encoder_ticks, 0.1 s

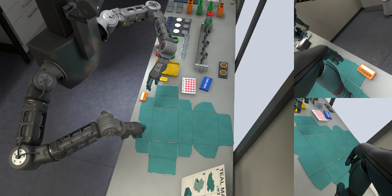R joints 47 63 -44 124 77 -68 2, 467 -190 188, -1 -1 -100, 64 77 -1, 30, tips 16 16 107, 16 78 108, 6 44 74, -10 40 66. L joints 56 70 -64 124 105 -67 -51, 377 185 140, -1 0 -100, 12 99 0, 96, tips 15 12 123, 24 -105 124, 6 -106 125, -10 -41 66. Torso joints 306. Base. Camera 784 -575 1178, -30 50 -81, 87 49 -2
2582,2765,1542,3457,2921,1272,2070,30,16,16,107,16,78,108,6,44,74,-10,40,66,2688,2840,1322,3459,3246,1291,1473,96,15,12,123,24,-105,124,6,-106,125,-10,-41,66,306,0,0,2048

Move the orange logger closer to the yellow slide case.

2581,2764,1542,3458,2919,1274,2071,30,16,16,108,16,78,108,6,44,74,-10,40,66,2688,2840,1322,3458,3247,1289,1472,96,15,12,123,24,-105,124,6,-106,125,-10,-41,66,306,15,-52,2125
